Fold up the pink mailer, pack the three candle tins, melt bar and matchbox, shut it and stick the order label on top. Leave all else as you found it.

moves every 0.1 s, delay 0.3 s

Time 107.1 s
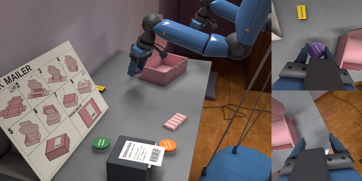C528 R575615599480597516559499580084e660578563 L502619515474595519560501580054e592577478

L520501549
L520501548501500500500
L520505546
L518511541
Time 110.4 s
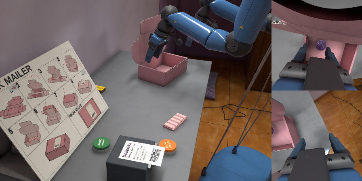C528 R575615600480597516559500580084e660578563 L518618549472594520558500581064e593577485

L481500454501496504500
L480501457501496503500
L471505466502495504500
L462510477502495504500
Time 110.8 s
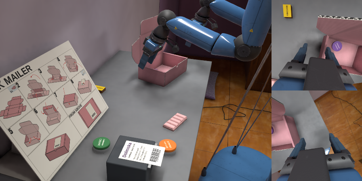C528 R575615599480597516559500580084e660578563 L510618528466592521553500585064e598578478

L455513488502495504500
L453514496502495504500
L454514499501496504500
L456513500501496504500
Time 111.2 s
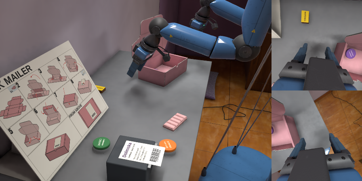C528 R575615599480597516559500580084e660578563 L496621515459589521547500588064e596578476

L461511500502496504500
L468509499502497503500
L475507500501498502500
L480505501501498502500
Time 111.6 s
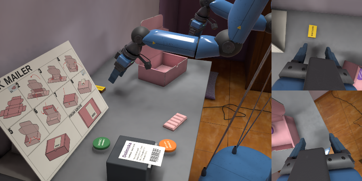C528 R575615599480597516559499580084e660578563 L476628514453586521542500591064e582575480

L489503501
hold
hold
L501499500
